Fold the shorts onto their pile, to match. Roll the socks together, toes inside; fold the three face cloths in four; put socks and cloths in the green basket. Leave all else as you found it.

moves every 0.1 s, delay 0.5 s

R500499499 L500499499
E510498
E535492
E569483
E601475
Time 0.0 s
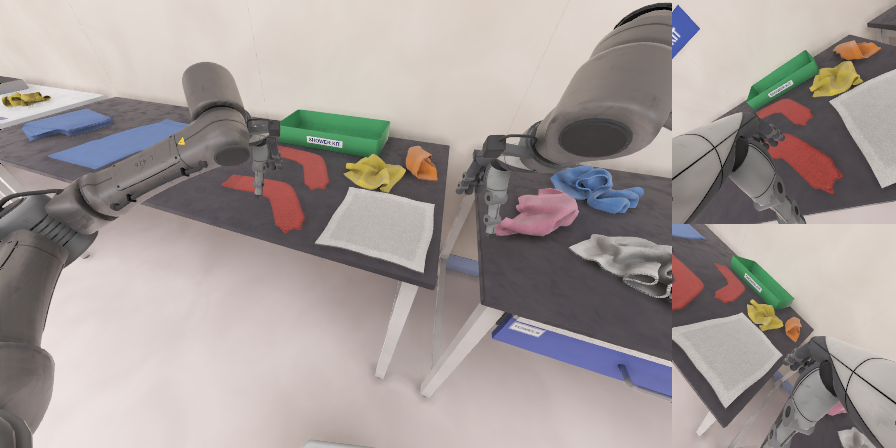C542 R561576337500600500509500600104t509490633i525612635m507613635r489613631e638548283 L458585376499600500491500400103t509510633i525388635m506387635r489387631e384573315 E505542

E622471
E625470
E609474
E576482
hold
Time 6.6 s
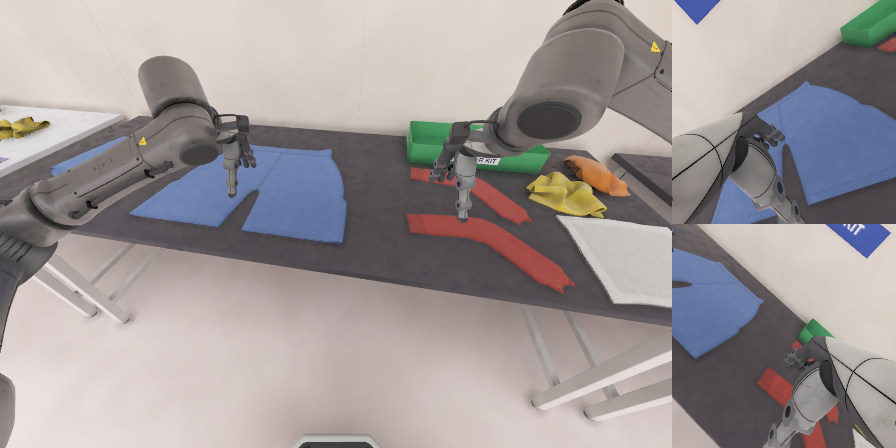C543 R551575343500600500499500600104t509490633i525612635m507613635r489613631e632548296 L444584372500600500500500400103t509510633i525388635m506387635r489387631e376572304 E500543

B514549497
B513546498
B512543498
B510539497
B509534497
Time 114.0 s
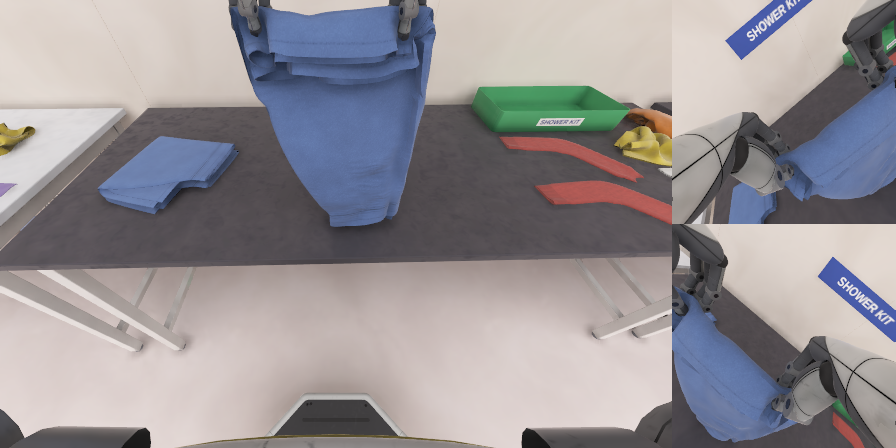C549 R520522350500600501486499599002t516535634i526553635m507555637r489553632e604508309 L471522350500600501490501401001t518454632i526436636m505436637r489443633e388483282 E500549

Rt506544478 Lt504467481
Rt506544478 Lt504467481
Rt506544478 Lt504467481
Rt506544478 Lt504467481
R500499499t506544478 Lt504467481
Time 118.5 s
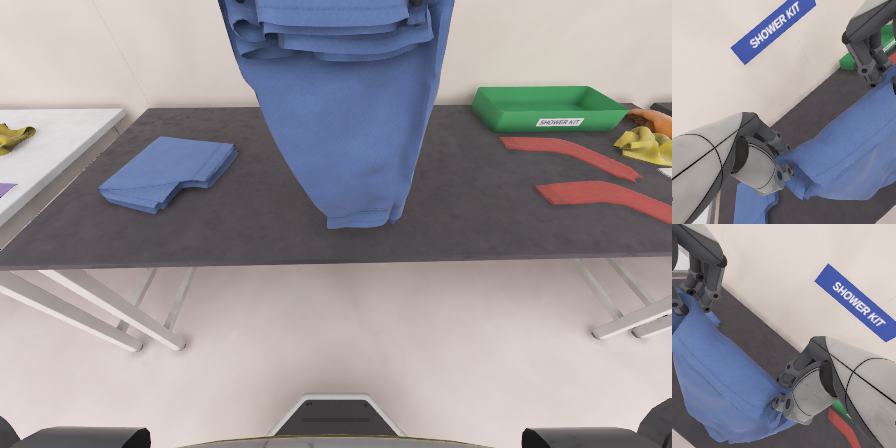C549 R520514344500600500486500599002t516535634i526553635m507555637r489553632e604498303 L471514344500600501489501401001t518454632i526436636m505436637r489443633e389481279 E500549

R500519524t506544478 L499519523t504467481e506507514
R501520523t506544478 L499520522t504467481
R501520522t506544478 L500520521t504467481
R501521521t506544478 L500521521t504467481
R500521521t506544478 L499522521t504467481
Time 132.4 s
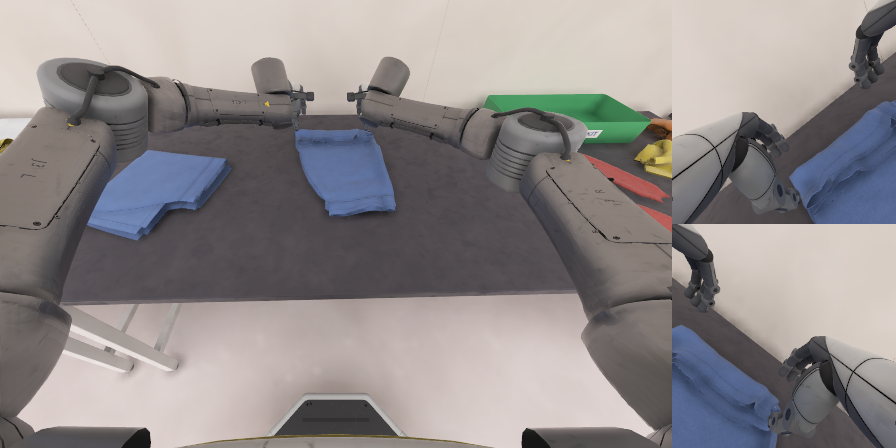C549 R520601441497597525489475596057t513515634i525587636m506588636r488588631e576558330 L468601440502597525492525403057t513486634i525412635m507412635r489411631e417542328 E500549

R503497484 L499497483495499501500
R501498493
hold
R500499499499500500500 L500499499499500500500
hold
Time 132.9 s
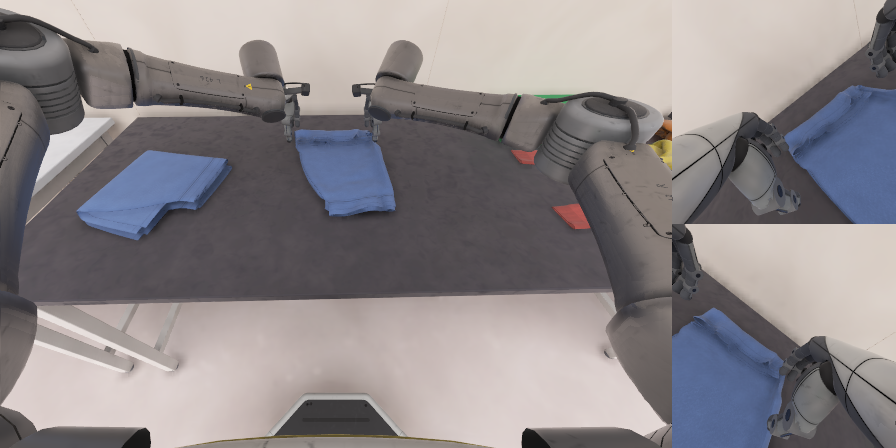C549 R524598419500600505492495600059t512513634i525589636m506588636r488589631e590552326 L466598418501600504496505400059t512487634i525411635m507411635r489411631e407529323 E500549

hold
hold
hold
hold
R500499500 L500499500
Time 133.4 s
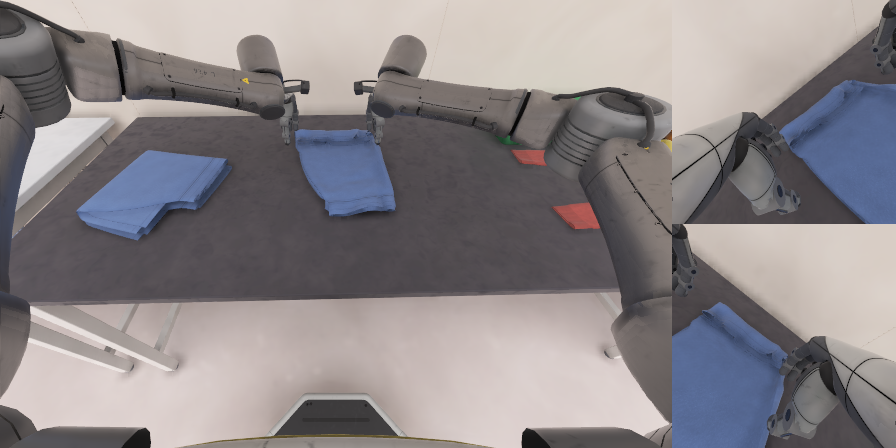C549 R525598415500600500493500600059t512513634i525589636m506588636r488589631e591550326 L465597414500600500497500400059t512487634i525411635m507411635r489411631e406527322 E500549

hold
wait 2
R501502503t500498500i500502500m500502500r500502500 L504502502t500501500i500499500m500499500r500499500
R502505507t499495500i500505500m500505500r500506500 L508506507500499500500t499505500i500495500m500496500r500495500
R503509511r500505500 L512510510m500495500
R504512513 L514512511501498500500
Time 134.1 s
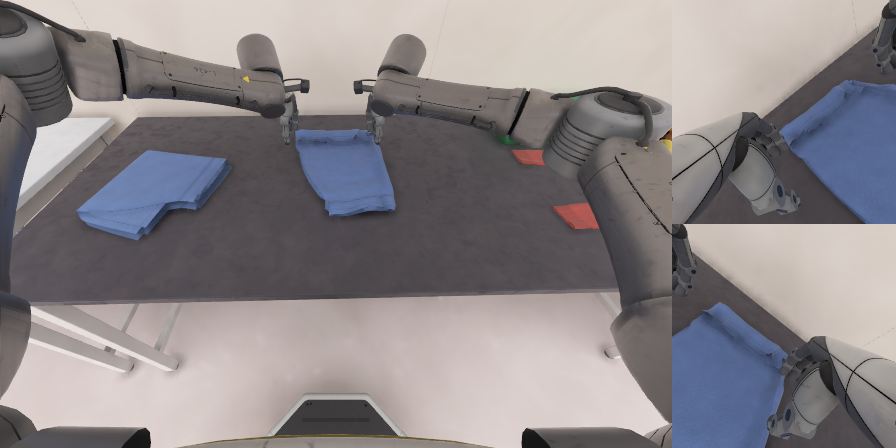C549 R525598416500600500493500600059t512513634i525589636m506588636r488589631e591550326 L465597414500600499497499400059t512487634i525411635m507411635r489411631e406527322 E500549

R504514512 L513513511
R502514510 L511514509501498500500
R502514508 L509515507
R502515506e491509502 L508516505501498500500
R502516504e492508502 L506517504
R502517502 L505518502
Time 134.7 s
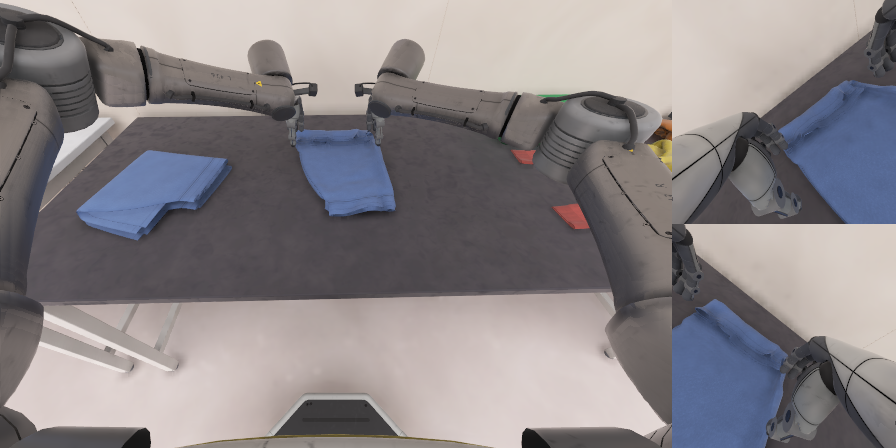C549 R526601420500600499493501600068t512509634i525593636m506593636r488594631e588552327 L470601418500600499498499400068t512491634i525407635m507407635r488406631e412530325 E500549

R501517500 L504517501
R501515500 L502516499e509512504
R500512499 L501512499
R500509498 L500508499
R500505498 L500504498
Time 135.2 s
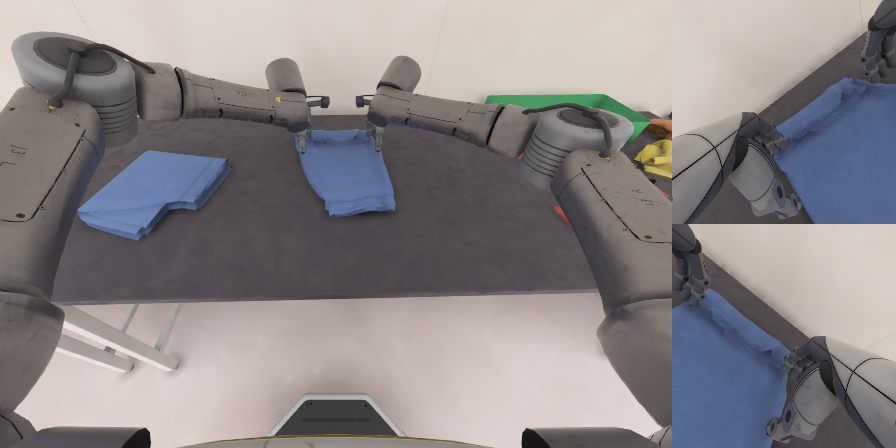C549 R527610425500600499493501600069t512508634i525593636m506593636r488594631e584556328 L474610423500600500501500400069t512492634i525407635m507406635r488406631e419537328 E500549

R500501499 L500501498
hold
hold
hold
R500501499 L500501499500499500500
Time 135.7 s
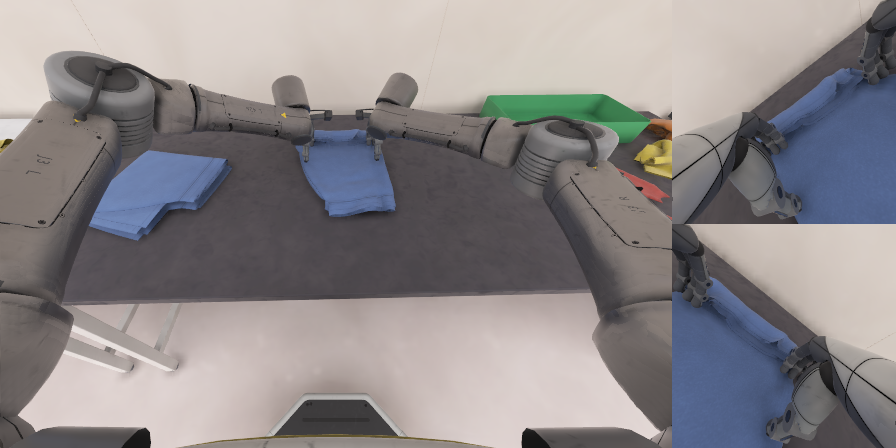C549 R528618425500600500493500600069t512508634i525593636m506593636r488594631e584561328 L476618423500600500501500400069t512492634i525407635m507406635r488406631e422542329 E500549

R500503499 L500503499
R499504499 L500504499
R500504499 L499503499
R500504498 L499503498
R500505498
R500506499
R500506499m501501500 L499503499
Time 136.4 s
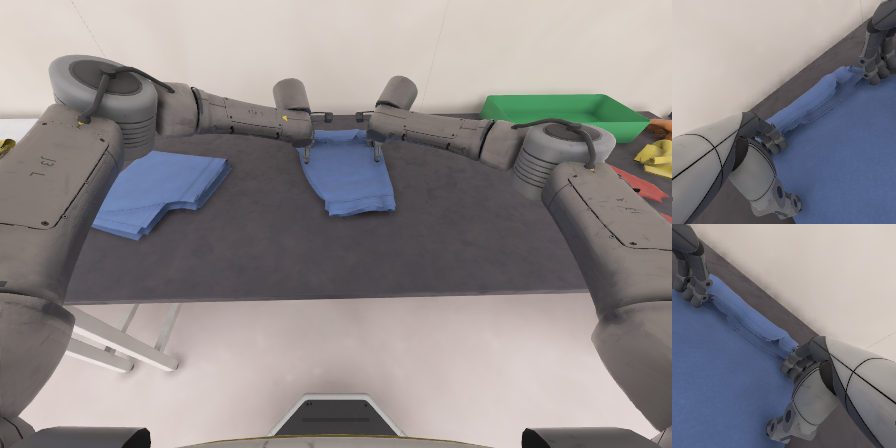C549 R528619425500600500493500600069t512508634i525593636m506593636r488594631e583562328 L476619423500600500502500400069t512492634i525407635m507406635r488406631e422543329 E500549

hold
L500504499
Rt500501500i501500500 Lm500501501
hold
hold
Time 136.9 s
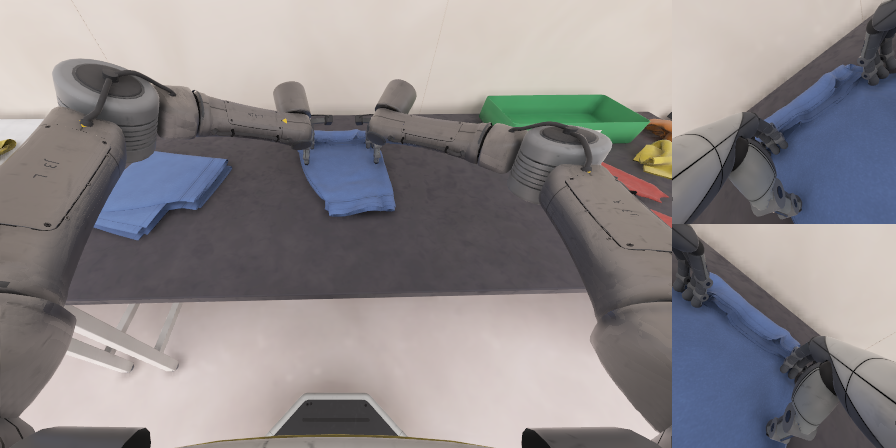C549 R528620426500600501493499600069t512508634i525594635m506593635r488594631e583563328 L476620424500600501502501400069t512492634i525406635m507406635r488406631e422544330 E500549

L499504499
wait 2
Rt501504500i500496500m500497500r500496500 Lt501496500i500504500m500504500r500504500
Rt501505500i500495500m500495500r500495500 Lt501495500i500505500m500505500r500505500
Ri500495500r500495500 Li500505500r500505500
Rt501505500i500494500m500495500r500495500 Lt501495500i500505500m500505500r500505500
Rt501506500m500495500r500495500 Lt501495500i500505500m500505500r500505500
Ri500495500r500495500 Lt501495500i500505500m500505500r500505500
R501505498t501506500i500495500m500495500r500495500 Lt501495500i500505500m500505500r500505500
Ri500495500r500495500 Lt501495500i500505500m500505500r500505500
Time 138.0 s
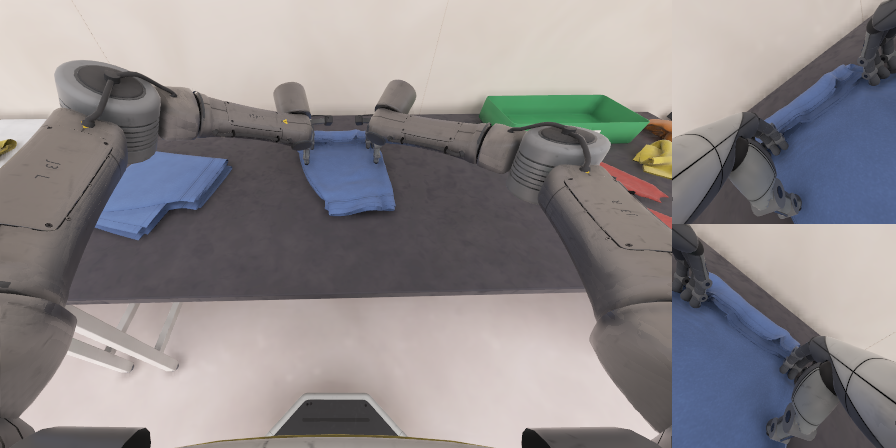C549 R528620426500600501493499600066t512509634i525592635m507591635r488590631e583563328 L476620424500600501502501400065t512490634i525409635m507409635r488410631e422544330 E500549

Rt501506500i500495500m500495500r500495500 Lt501495500i500505500m500505500r500505500
Ri500495500m500496500r500495500 L500503499t501495500i500505500m500505500r500505500
Ri500495500m500496500r500495500 Lt501495500i500505500m500505500r500505500
Rt501505500i499495500m500496500r500495500 Li500505500r500505500
Rt501506500m500496500r500495500 L500504498t501495500i500505500m500504500r500505500
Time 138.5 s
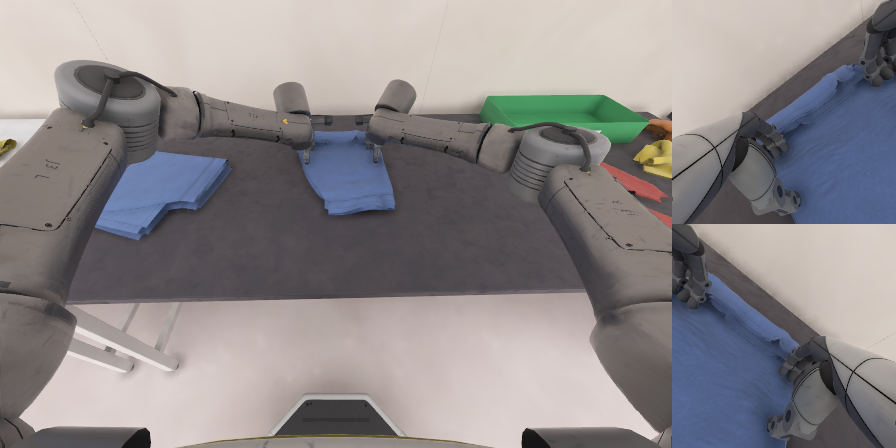C549 R528620426500600501493499600058t512512634i525587635m507586635r489583631e583563328 L476620424500600501502501400056t512487634i525414635m507414635r489417631e422544330 E500549

Ri500495500m500496500r500495500 Lt501495500i500505500m500504500r500505500
Rm500496500r500495500 Li500505500m500504500r500505500
R501506499t501506500i500496500m500496500r500495500 Lt501495500i500505500m500504500r500505500
Ri500496500m500496500r500495500 Lt501495500i500505500m500504500r500505500
Ri500496500m500496500r500495500 Lt501495500i500506500m500504500r500505500
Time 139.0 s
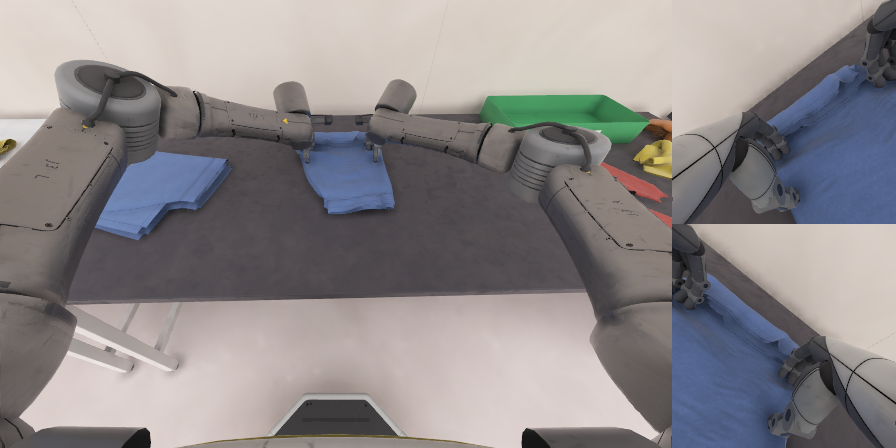C549 R528620426500600501493499600050t513515634i525582635m507581635r489575631e583563328 L476620424500600501502501400047t513483634i525419635m507420635r489425631e422544330 E500549

Rt501506500i500496500m500496500r500495500 Lt501495500i499506500m500504500r500505500
Ri500496500m500496500r500495500 Lt501495500i499506499m500504500r500505500
Rt501506500i500496500m500496500r500495500 Lt501495500i500506499m500504500r500505500
R500505498t501506500i500496500m500496500r500495500 Lt501494500i500506500m500504501r500505500
Rt501507500i500496500m500496500r500494500 Lt501494500m500504500r500505500
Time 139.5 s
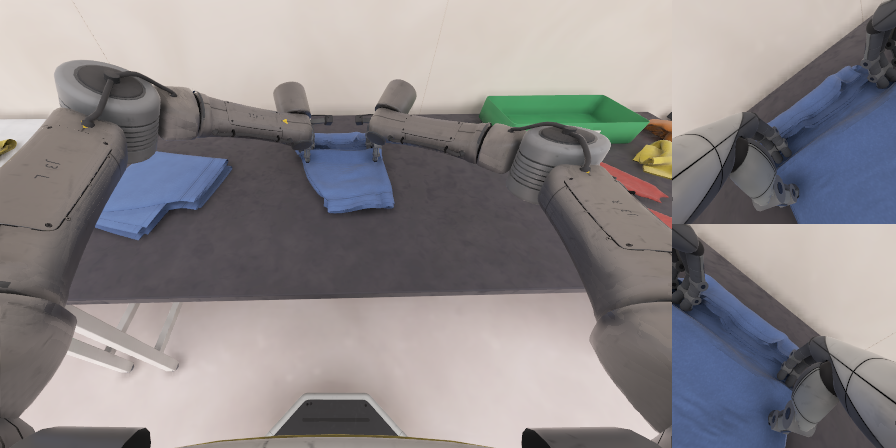C549 R528620426500600500493500600042t513518634i525578635m507576635r489567631e583563328 L476620424500600501502501400037t514479634i525425636m507425635r489432631e422544330 E500549

Rt501507500i500496500m500496500r500494500 Lt501494500i500505500m500504500r500505500
R501506499t501507500i500496500m500496500r500494500 Lt501494500i500506500m500505500r500505500
Rt501508500i500496500m500496500r500494499 Lt501493500i500507500r500505500
Rt501508499i500496500m500496500 Lt501493500i500507500m500505501r500505500
Rt501503499i500496500m500496500 L499504499t501492500i499508499m500505500
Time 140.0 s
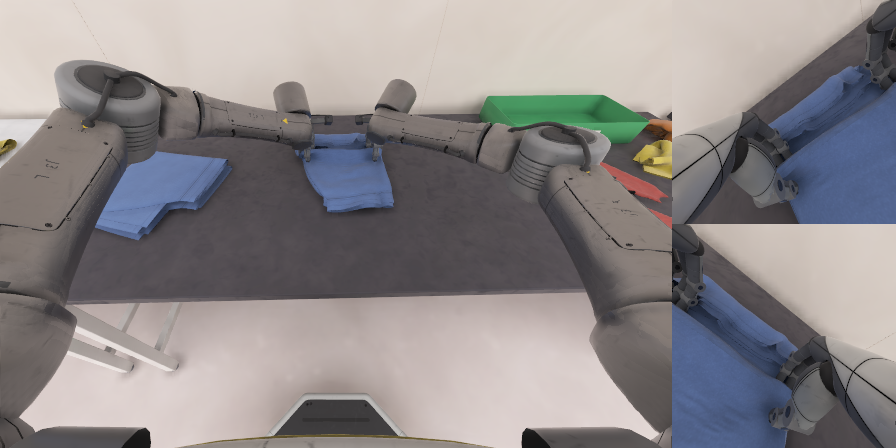C549 R528620426500600500493500600034t514521634i525572635m507571635r489560632e583563329 L476620424500600501502501400026t514474634i525431636m507431635r489440631e422544330 E500549

Ri499496500m500496500r500498500 Lt501497500i499503499m500506500
R500505499i499496500m500496500 Lm500507499
Ri500496500m500496500 Lm500507499
R501506498i500495500m500495500 Lt502486497i499507498m499503498r500499500
R501506498i500495500m500495500 Lt504470490i498515494m499507496
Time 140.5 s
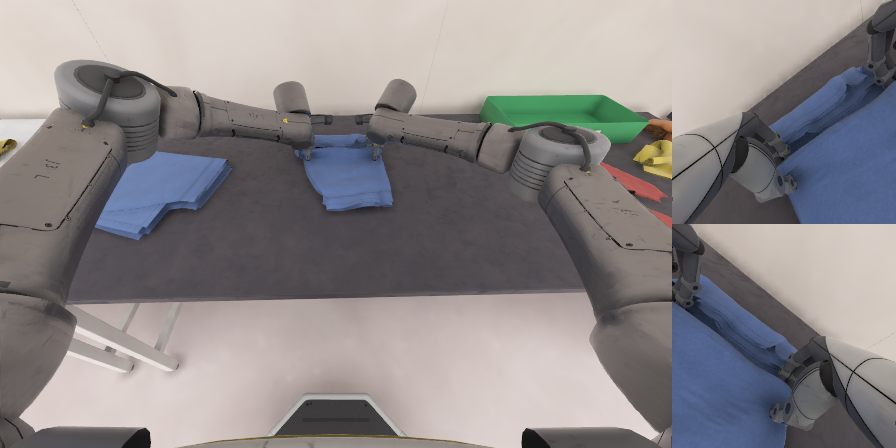C549 R528620426500600500493500600024t514526635i525567635m507565635r488553631e583563329 L476620424500600501502501400016t515469635i526437637m507437636r489447632e422544330 E500549

Ri500495500m500495500 L500504499t506456480i496523489m499511493
Ri500495500m500495500 L500503499t506455477i495524488m499513493
Ri500495500m500495500 Lt506457478
Ri500495500m500495500 L499504499t506458478
Ri500494499m499500500 Lt506457478r500502499
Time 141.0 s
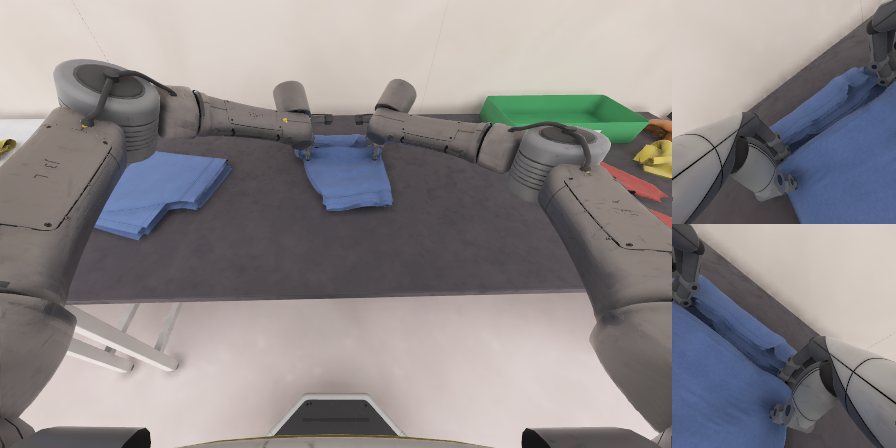C549 R528620426500600500493500600019t514525634i525561635m507560635r488552631e583563328 L476620424500600501502501400010t515467635i525440636m507441636r489448632e422544330 E500549

Rt502521496i498491496m499495497 Lt506457478i494523489m499514494
R500506498t504537489i495484492m499490495 Lt506457478
Rt506547480i494479488m499486493 Lt506457477m500515493r500503499
Rt506543480i493480489 Lt506456477i495524488
Rt505542480i491482490m498485492 Lt506456477
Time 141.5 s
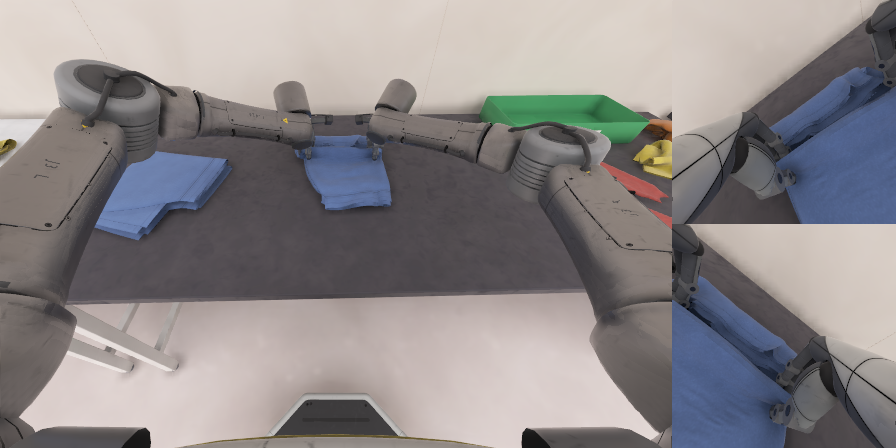C549 R528620426500600501493499600014t514524634i525555636m507555636r488551631e583563328 L476620424500600501502501400004t516463634i526443635m506441635r489446632e422544330 E500549

Rt505542481i493478489 L499504499t506456477i495524488
Rt505542480i493477488m498484492 Lt506456477m497515493
Rt506543480m497483492 Lt506455477
Rt506544479i493477487 Lt506455477
Rt506544479 Lt506455477i495525488
